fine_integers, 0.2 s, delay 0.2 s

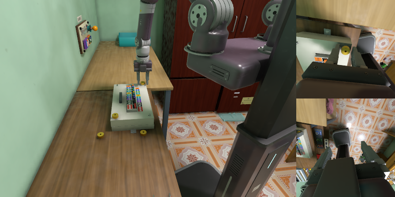R 388 -144 370, 0 0 -100, 0 -100 0, 94. L 424 241 75, -1 -1 -100, -39 -92 1, 38. Base. Camera -372 630 502, 75 -40 -52, -46 -89 2
38780,-14438,37032,31412,4,-26,9400,42364,24111,7511,30719,-6156,-129,3774,0,0,0

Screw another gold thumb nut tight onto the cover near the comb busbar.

38773,-14432,37034,31415,3,-9,9400,42369,24130,7512,30656,-6429,-148,0,4,4,1
